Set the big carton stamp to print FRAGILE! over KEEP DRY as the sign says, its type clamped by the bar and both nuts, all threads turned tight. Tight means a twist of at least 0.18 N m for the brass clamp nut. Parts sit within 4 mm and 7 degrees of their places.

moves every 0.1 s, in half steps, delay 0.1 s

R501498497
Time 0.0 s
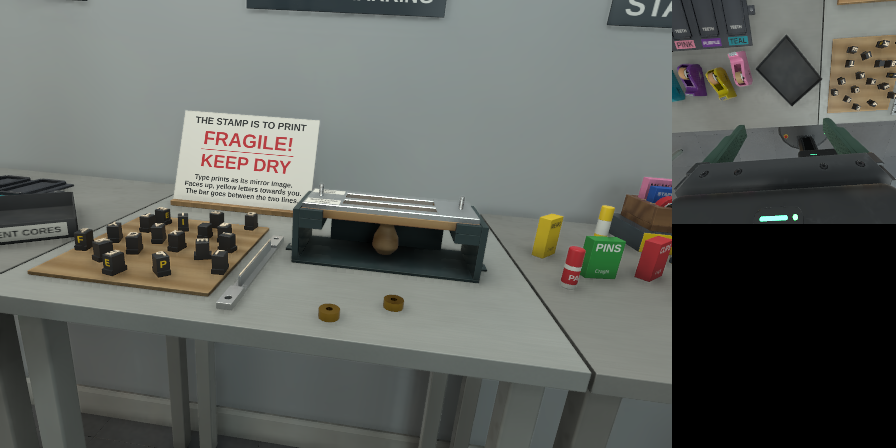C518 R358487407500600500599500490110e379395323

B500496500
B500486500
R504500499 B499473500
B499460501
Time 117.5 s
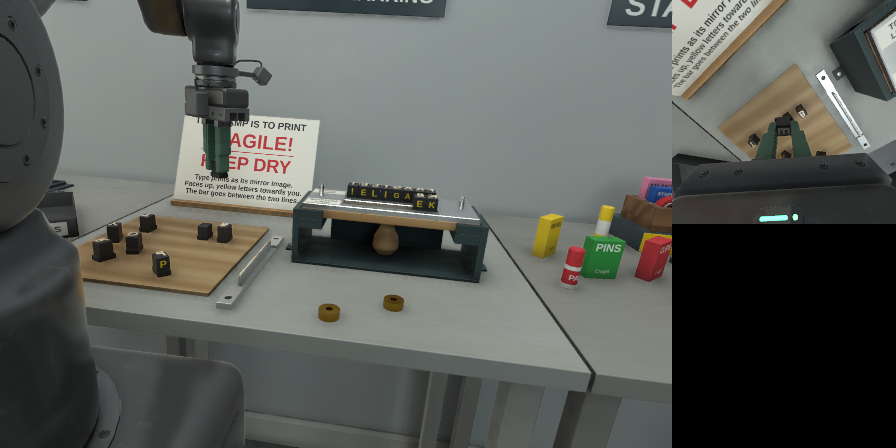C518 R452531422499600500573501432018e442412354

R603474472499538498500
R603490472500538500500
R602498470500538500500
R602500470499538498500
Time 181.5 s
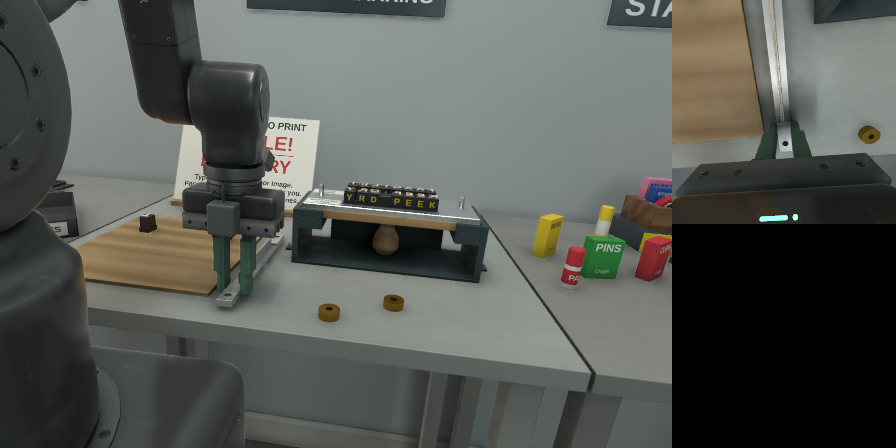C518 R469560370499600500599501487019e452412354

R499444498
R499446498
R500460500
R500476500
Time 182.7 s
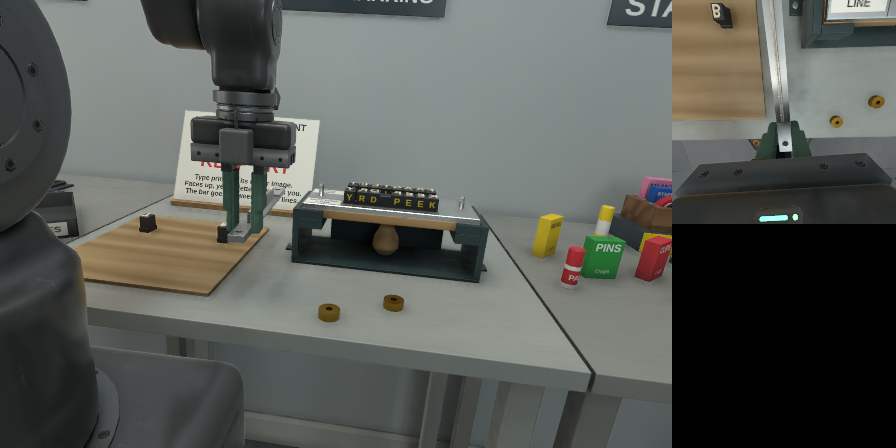C518 R473539372499600500600501496019e452400333

R573444533500454500500
R579466538499452498500
R579488538501452497500
R577498538502452499500
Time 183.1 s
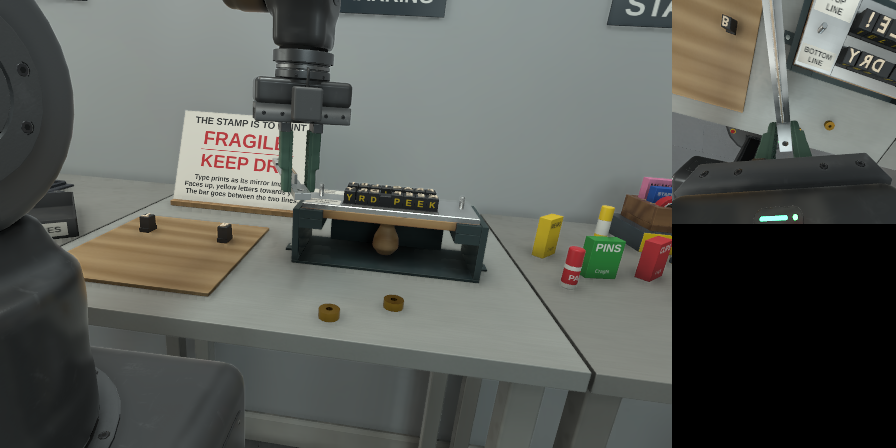C518 R489529379500600500596501529019e458398328

R577500538502452499500
R577500538499452498500
R577500538499452498500
R577498536502452499500
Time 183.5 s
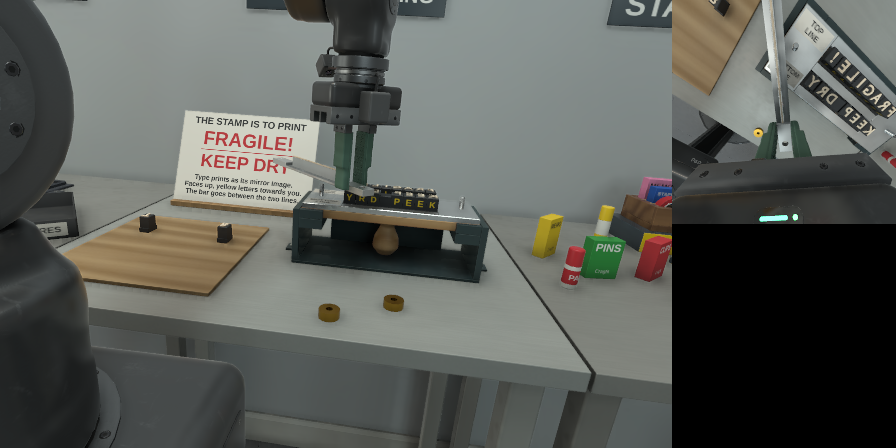C518 R506529388500600499579501561019e466403336

R577498536502452499500
R577498536502452499500
R577500536502452499500
R576498535502452499500
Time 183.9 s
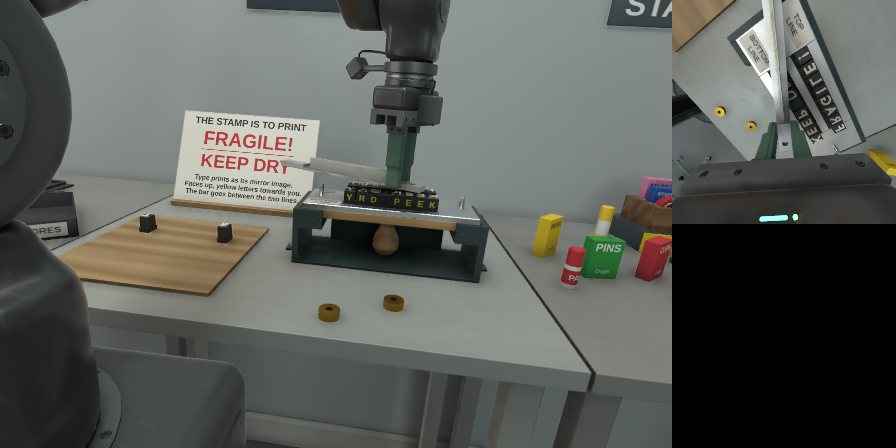C518 R523529396500600500552500585019e476409343

R574498535500452500500
R566502532500458500500
R554506526502466499500
R533508516502478499500
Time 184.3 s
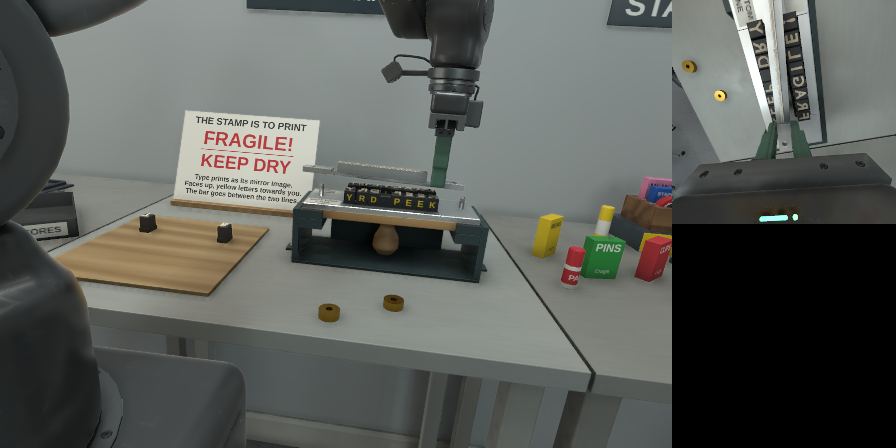C518 R538529404499600500522501598019e485416349

R515510507502490499500
R504506501500496500500
hold
hold
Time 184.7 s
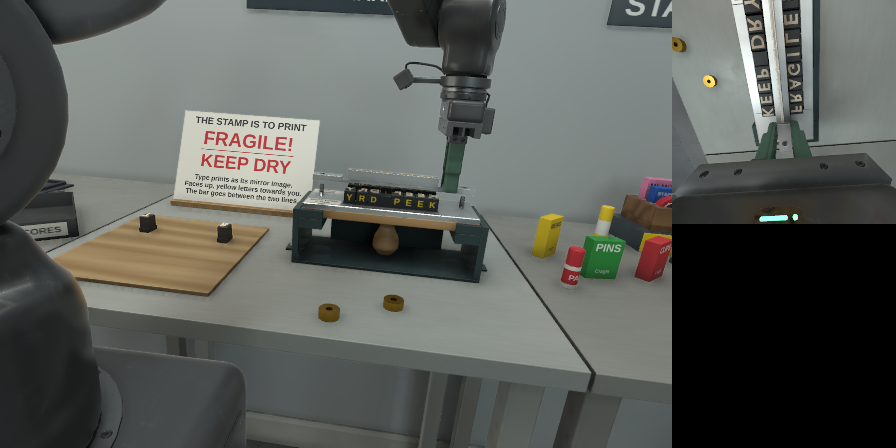C518 R542531405500600500514500599019e488419352

hold
hold
R496498499
R495498498
R495496498
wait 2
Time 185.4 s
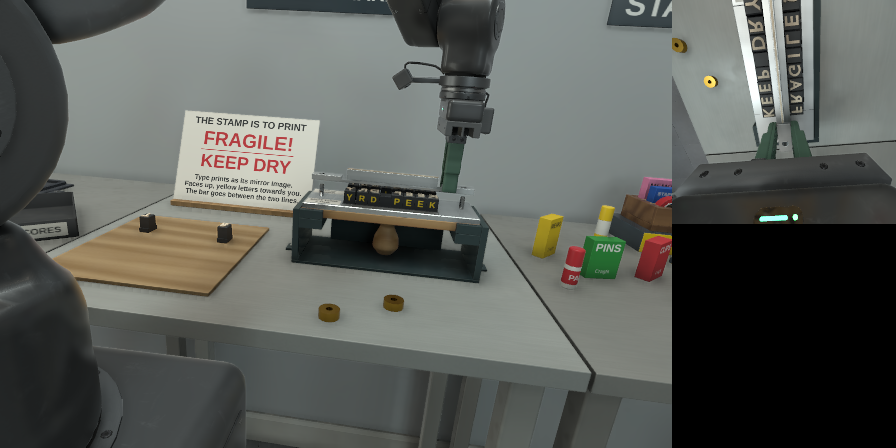C518 R542531405500600500514500599019e488419352

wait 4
R497502499
R499504498
R499506498
R499506498
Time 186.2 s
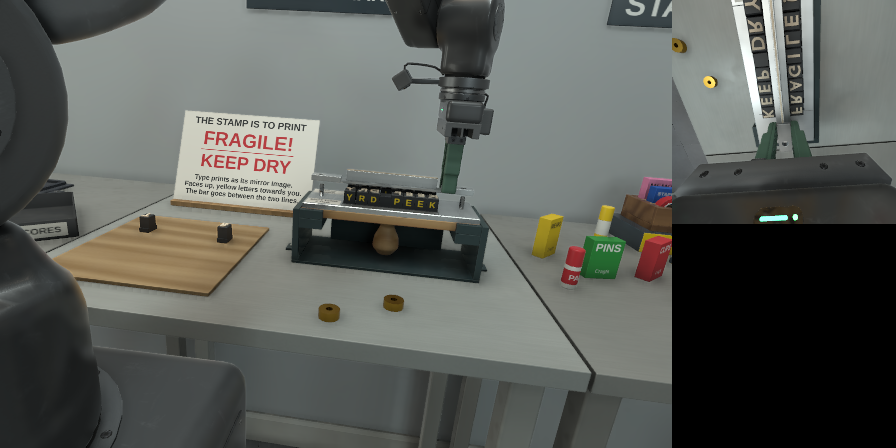C518 R542532405500600500514500599019e488419352

R497506499
R497508499
R497512499
R497514499
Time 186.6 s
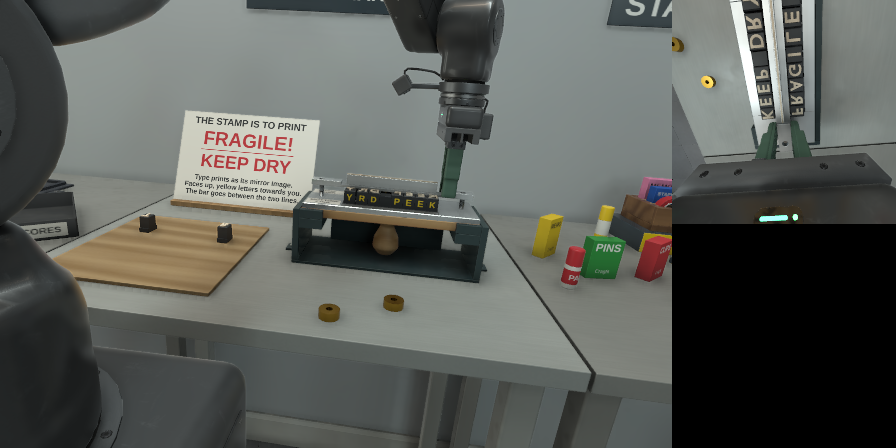C518 R542534405499600500513500599019e489420353

R497512499
R497512499
R497510499
R497506499
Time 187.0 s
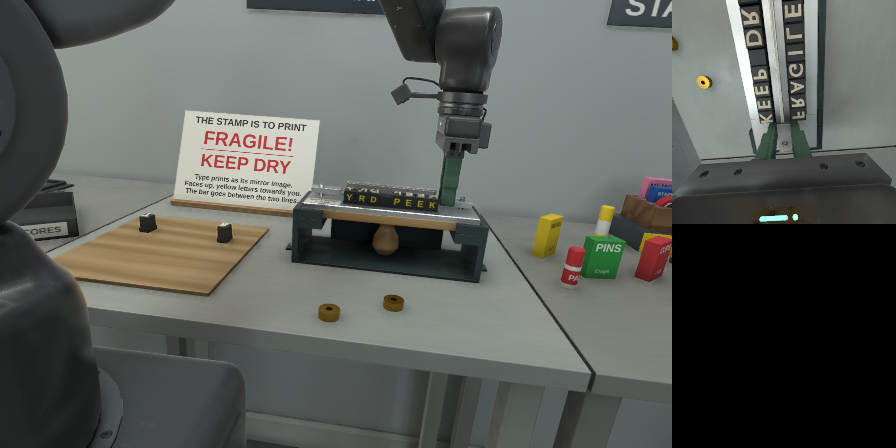C518 R542537405500600500513500599019e490422354

hold
hold
R497500499500500500514
hold
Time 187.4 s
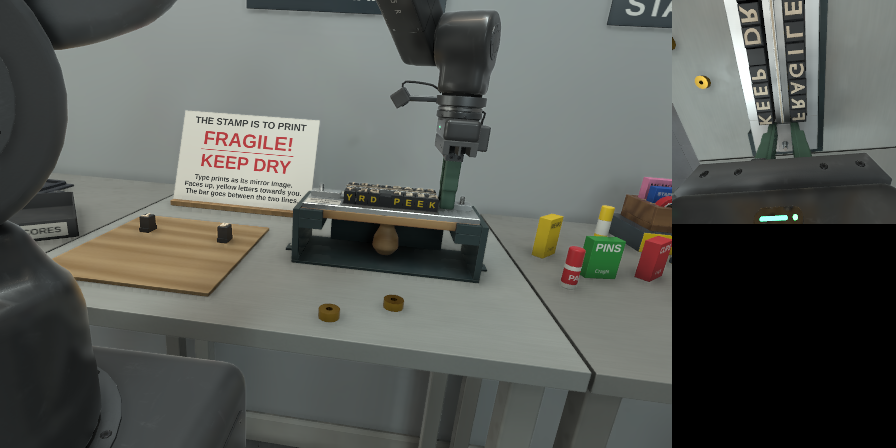C518 R542538405500600500513500599019e490422354

hold
hold
hold
hold
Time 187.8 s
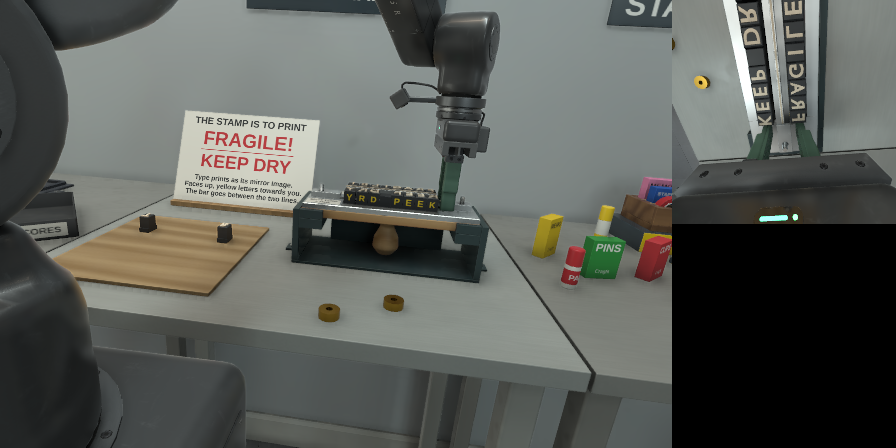C518 R542538406500600500513500599033e490422355

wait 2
R499490498
R499478498
R496458495
R492446490502498499500
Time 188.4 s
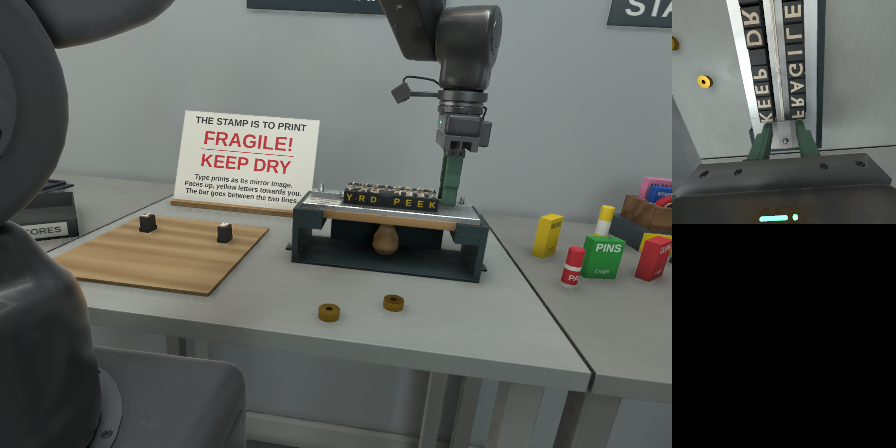C518 R542535405500600500513500599033e489421354

R482454473500490500500
R470474451500482500500
R457496433500476500500
R447516417500470500500
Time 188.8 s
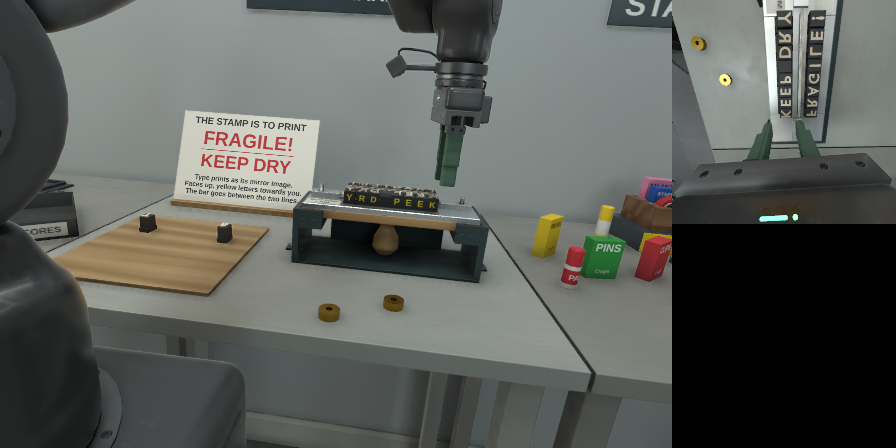C518 R537527398500600500504500600033e485414347

R444544409500466500500
R444566409500466500500
R446580415500468500500
R451584422500472500500
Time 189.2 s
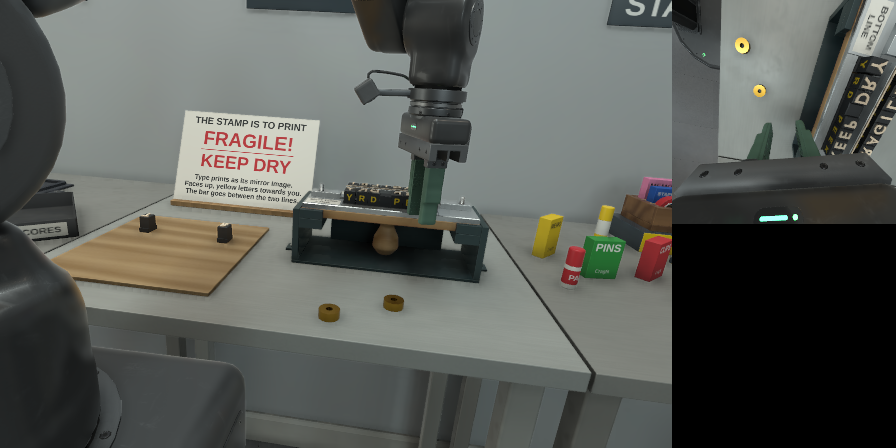C518 R526539379500600500480500598033e481409340

R463582439500480500500
R476572462500486500500
R487550481
R495526493
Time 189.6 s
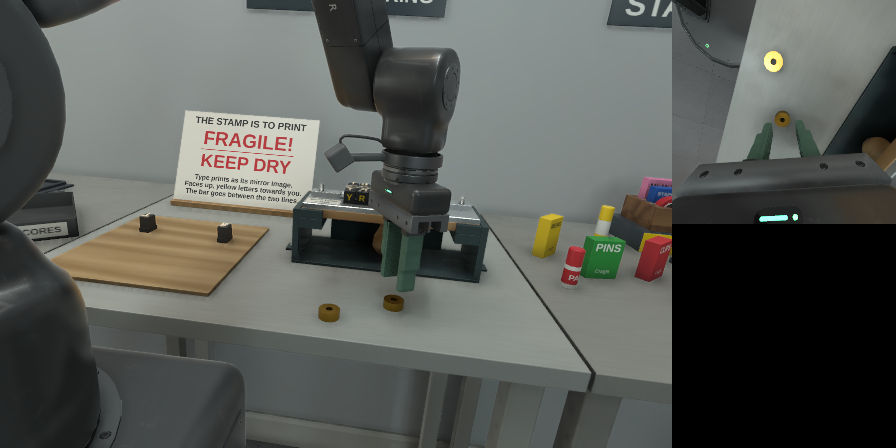C518 R519555368500600500466500594033e484413345

R499510496
hold
hold
hold
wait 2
